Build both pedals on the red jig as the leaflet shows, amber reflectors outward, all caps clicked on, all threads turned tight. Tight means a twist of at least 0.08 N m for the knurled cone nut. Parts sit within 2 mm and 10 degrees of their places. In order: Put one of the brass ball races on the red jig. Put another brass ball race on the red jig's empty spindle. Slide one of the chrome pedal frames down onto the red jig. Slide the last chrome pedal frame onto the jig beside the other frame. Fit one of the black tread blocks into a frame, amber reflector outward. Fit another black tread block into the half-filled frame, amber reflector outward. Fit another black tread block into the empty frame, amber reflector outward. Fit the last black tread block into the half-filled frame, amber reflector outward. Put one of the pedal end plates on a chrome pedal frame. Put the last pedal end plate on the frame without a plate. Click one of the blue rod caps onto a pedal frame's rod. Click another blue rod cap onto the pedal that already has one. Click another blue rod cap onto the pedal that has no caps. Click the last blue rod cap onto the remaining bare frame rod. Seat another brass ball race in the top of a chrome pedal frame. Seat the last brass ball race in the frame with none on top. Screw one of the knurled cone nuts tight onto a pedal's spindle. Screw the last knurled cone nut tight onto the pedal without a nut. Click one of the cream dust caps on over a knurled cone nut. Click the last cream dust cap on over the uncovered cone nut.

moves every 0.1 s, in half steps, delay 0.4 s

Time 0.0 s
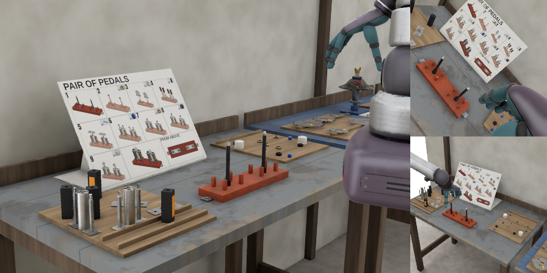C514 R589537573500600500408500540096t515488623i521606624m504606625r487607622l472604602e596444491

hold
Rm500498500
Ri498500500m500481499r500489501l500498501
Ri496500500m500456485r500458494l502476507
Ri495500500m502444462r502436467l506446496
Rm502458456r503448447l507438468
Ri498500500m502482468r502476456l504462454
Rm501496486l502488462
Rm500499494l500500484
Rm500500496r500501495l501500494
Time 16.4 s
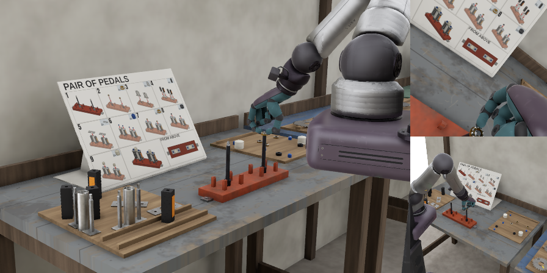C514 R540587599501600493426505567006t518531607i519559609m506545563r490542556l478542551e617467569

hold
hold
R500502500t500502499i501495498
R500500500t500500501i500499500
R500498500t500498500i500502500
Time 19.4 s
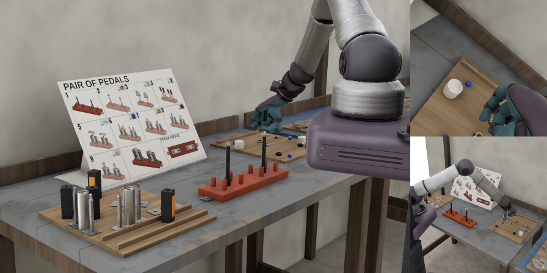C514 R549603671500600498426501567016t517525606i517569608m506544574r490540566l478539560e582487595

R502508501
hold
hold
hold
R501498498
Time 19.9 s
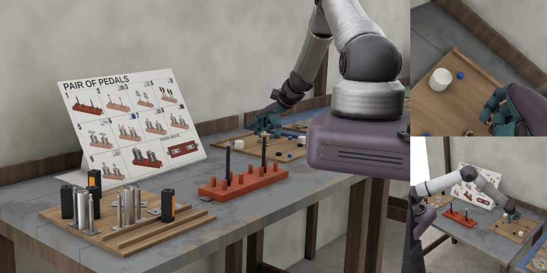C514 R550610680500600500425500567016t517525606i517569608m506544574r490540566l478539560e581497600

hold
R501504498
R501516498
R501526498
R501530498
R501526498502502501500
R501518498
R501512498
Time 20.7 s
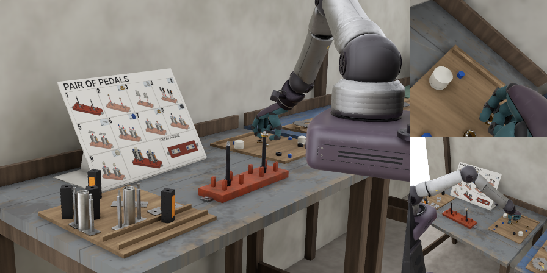C514 R550611680500600500426500567016t517525606i517569608m506544574r490540566l478539560e582499601

R501504498500500500500
hold
hold
hold
Rt500505500i500496500
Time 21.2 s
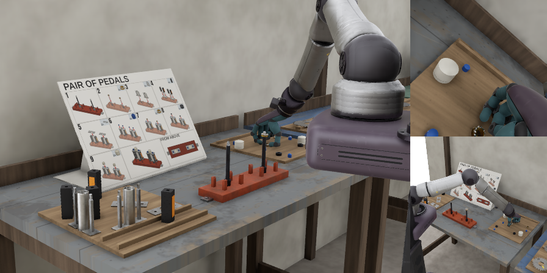C514 R550616680500600500426500567016t517525606i517569608m506544574r490540566l478539560e583502602

R501498496
Ri500496500
Ri500496501
Rt500501500i500496500
Rt500497500i501496500
R501498498i501495500
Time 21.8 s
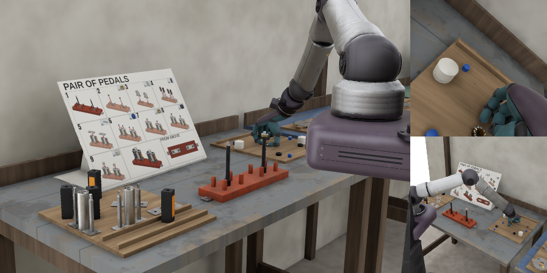C514 R550616680500600500426500567011t517528606i517566607m506544574r490540566l478539560e583503602

hold
Ri500496500
Ri500495500
R501490498t500502499i500499499
R501480496t500505498i500497498m500500498r500500498l501501498
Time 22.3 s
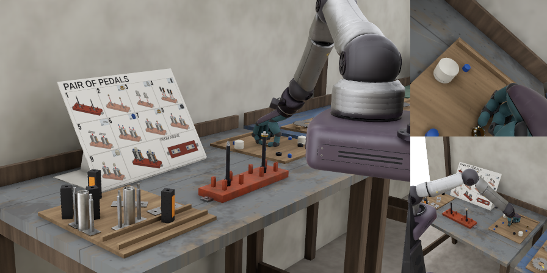C514 R550616680500600500426500567009t517529606i518561607m506544574r490540566l478539560e583502602

R498466487t500508497i501495496m500500497r500500497e491468489
R492456471m500500497l501500497
R482446440t500503499i501494497m500500497r500500497l501500497
R474442413t500499499i501496498m500500497r500500497
R465440392i501495497m500500497l500500498
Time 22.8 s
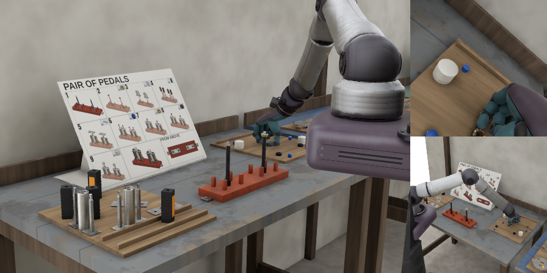C514 R550615680500600500426500567008t517528606i518558608m506544574r490540566l479539559e582501602

R461442378t499501498i501494497m500500497r500500497l500500498
R458446373t500503498m500500497l500500498
R459450371t500504498m500500497r500501497l500501498
R460452369t500505498i501493497m500500497l500501498
R458452369i502492496r500501498
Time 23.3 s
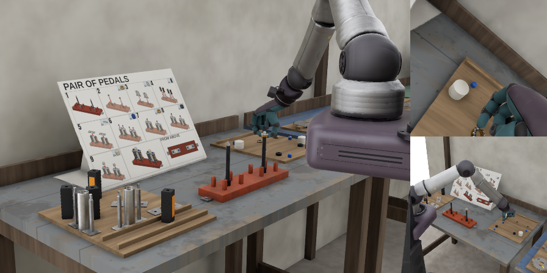C514 R547606670500600501426499567007t518530607i518559608m506544569r490540561l479539555e584487595

R458454367t499504497m500501498r500501498l500501499
R458456367i502492495l500501499e568478460
R458458367r500501499e565486465
R458458369e549486469
R458458369e529484471
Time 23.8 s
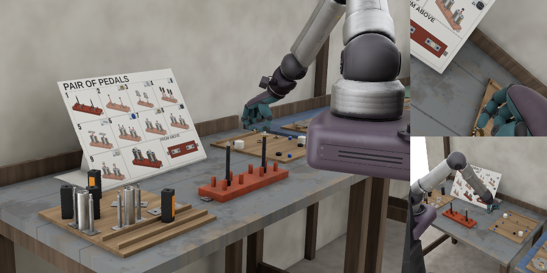C514 R537594641500600501426499567006t518530607i518560609m507544564r490541557l479540552e594472584

R458460369e512480472
R458464367e499478477
R456468366e485478479
R456472366e472480488
R458478369e460482494
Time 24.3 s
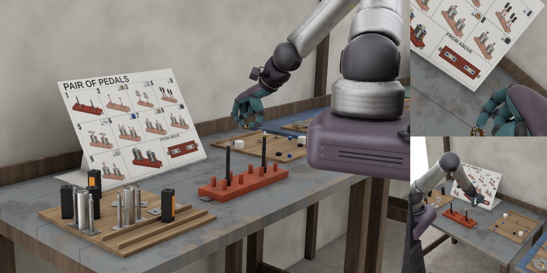C514 R528585614500600501426500567007t518531607i519560609m507545563r490542556l478541551e607468576

R461490378e453494511
R466502396e448508526
R476516426
R486522454
R494524477t499502497i500493496r499501499
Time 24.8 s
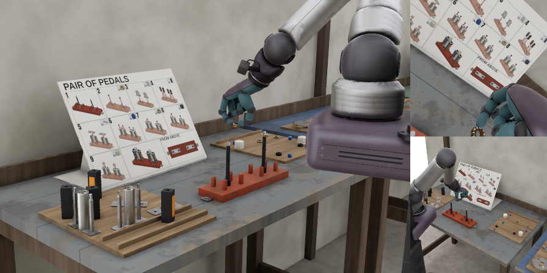C514 R519578586500600501426499567007t518531607i519560609m507545563r490542556l478541551e604464573

R498518491t499500498i500495497r499501500
Rt499499499i500496498m500500501r500500501
Ri501495497l501500501
R502502499i501496498m500499502r500499502
Rt500501499l501500502
